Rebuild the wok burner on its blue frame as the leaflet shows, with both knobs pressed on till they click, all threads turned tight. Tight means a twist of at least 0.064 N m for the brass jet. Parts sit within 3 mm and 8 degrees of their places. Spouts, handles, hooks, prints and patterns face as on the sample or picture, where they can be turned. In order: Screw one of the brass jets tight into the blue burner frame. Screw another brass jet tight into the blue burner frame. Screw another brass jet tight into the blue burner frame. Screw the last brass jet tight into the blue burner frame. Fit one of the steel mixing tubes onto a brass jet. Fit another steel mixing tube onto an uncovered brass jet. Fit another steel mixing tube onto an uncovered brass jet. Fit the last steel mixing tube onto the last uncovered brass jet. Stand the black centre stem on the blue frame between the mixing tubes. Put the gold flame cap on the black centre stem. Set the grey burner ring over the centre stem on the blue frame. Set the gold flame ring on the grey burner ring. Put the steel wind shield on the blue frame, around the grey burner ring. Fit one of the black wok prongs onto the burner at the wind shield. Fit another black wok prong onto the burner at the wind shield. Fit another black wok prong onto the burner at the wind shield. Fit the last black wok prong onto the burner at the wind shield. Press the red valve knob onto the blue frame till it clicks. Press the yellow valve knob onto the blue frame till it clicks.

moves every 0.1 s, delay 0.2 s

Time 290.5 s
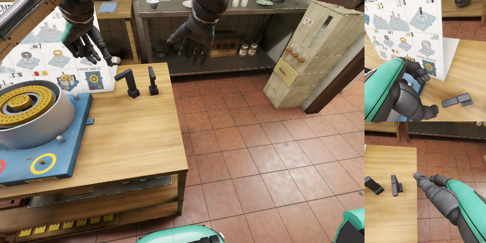C551 R501558350460589479520530593026t568588587i531626612m506634618r480626613l455607598e589514297 L440565360515599503584489448047t515487625i524424625m506425625r490460567l479461559e409543275 E490542

R555501509510486489500e530504477 L519517511500504507500t499504500i501495501m500495501r500500501
R555501508510486489500 L506513504
R555500508510486489500 Lm500498501
R555500509509486489500
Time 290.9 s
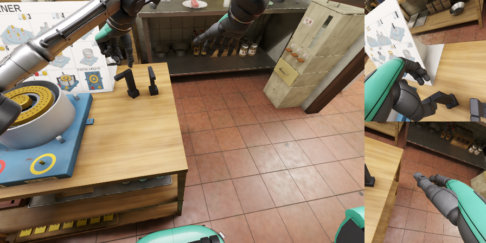C551 R524559355479597486505515599026t568588587i531626612m506634618r480626613l455607598e602515289 L452570367499600500580500440042t515482624i524425625m506425625r490460566l479461560e424540283 E490542

R553501509509487489500
R543501507507489491500 Lt500500501
R531501504506492493500
R516500502
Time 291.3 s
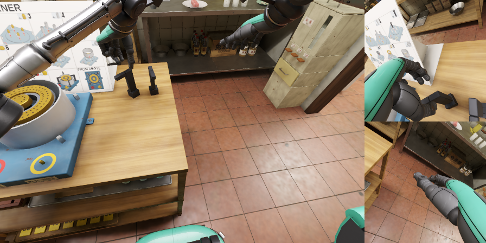C551 R544559358493600495489504599026t568588587i531626612m506634618r480626613l455607598e613520279 L452570367500600500580500440043t515482624i524424625m506423626r490460566l479461560e424541283 E490542

hold
hold
R499500500
hold
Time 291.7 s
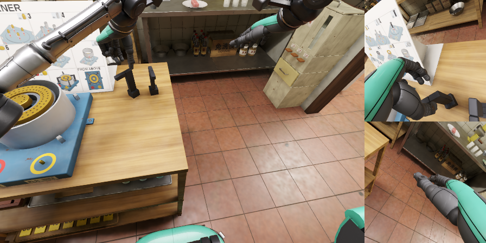C551 R553559360500600500482500598026t568588587i531626612m506634618r480626613l455607598e616522274 L452570367500600500580500440044t515482625i524424625m506423626r490460566l479461560e424541283 E490542

hold
R500500500500499500500 L501507498t500496500i500503500m500503500
L502515497t500494500i500505500m500506500
L502519498
L501517499t500495500i500505500m500506500
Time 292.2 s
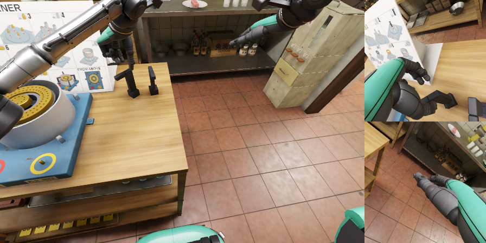C551 R553559360500600500482500598026t568588587i531626612m506634618r480626613l455607598e616522274 L452571367500600500580500440042t515481625i524425625m506424626r490460566l479461560e424541283 E490542

L500516499t500495500i500505500m500506500
R500499499 L500514499t500495500i500505500m500506500e499503499
L500509500t500494500i500505500m500506500
Lt500494500i500505500m500506500
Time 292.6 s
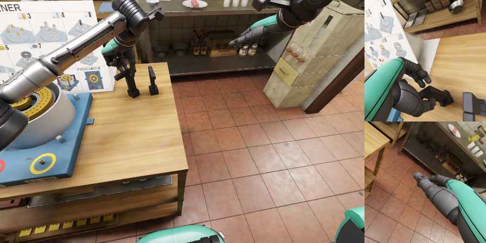C551 R553559360500600500482500598026t568588587i531626612m506634618r480626613l455607598e616522274 L453578366500600500580500440028t515475625i524432625m506432626r490460566l479461560e424545282 E490542

Lt500495500i500505500m500506500
Lt500494500i500505500m500506500
Lt500496500i500505500m500506500
Lt500499499i500505500m500501499
